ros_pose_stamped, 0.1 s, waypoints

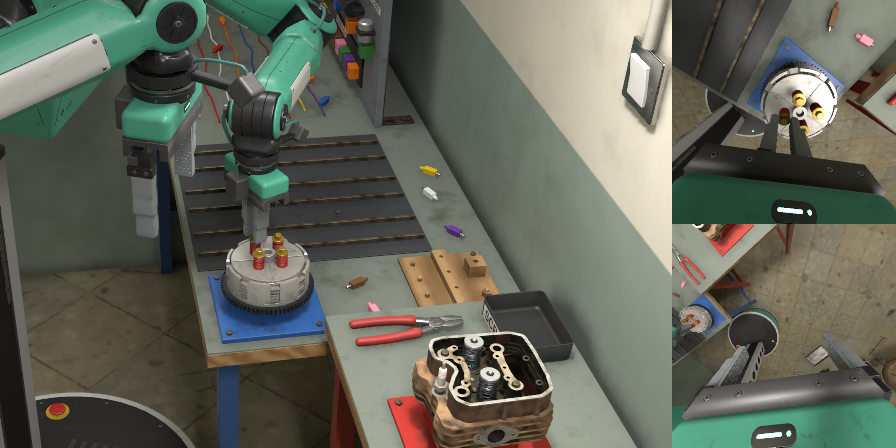R 394 -424 502, 0 0 -100, 0 -100 0, 110. L 368 50 133, 0 -1 -100, 75 -66 1, 17. Base. Camera 728 -1354 1138, -14 82 -56, 98 20 5
right_pose: {position: {x: 0.3943, y: -0.4242, z: 0.5021}, orientation: {x: -1.000, y: 0.000, z: 0.001, w: 0.001}}
right_gripper: {position: 0.1100}
left_pose: {position: {x: 0.3676, y: 0.0496, z: 0.1331}, orientation: {x: 0.911, y: 0.411, z: -0.002, w: 0.005}}
left_gripper: {position: 0.0166}
base: {forward: 0.0000, left: 0.0000, turn_left: 0.000}

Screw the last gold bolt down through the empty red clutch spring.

right_pose: {position: {x: 0.3939, y: -0.4241, z: 0.5022}, orientation: {x: -1.000, y: 0.000, z: 0.001, w: 0.000}}
left_pose: {position: {x: 0.3675, y: 0.0497, z: 0.1332}, orientation: {x: 0.912, y: 0.410, z: -0.002, w: 0.005}}
left_gripper: {position: 0.0000}
base: {forward: 0.0002, left: -0.0008, turn_left: 0.000}
